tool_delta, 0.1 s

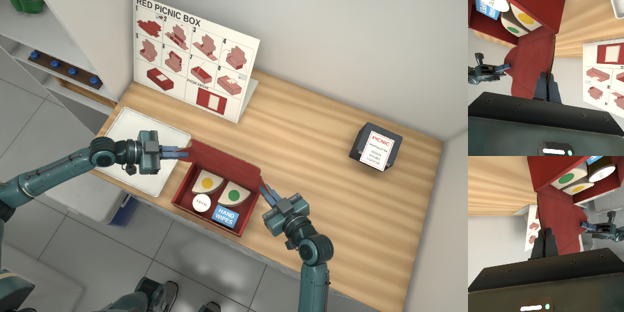R 85 809 194, -48 43 77, -85 -1 -53, 2. L -143 805 300, 90 42 15, -16 0 99, 2. Base. Camera 967, 0 94 34, 100 0 0

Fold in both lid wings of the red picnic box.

R499503502511500505498 L499494505490500495498 B500500500
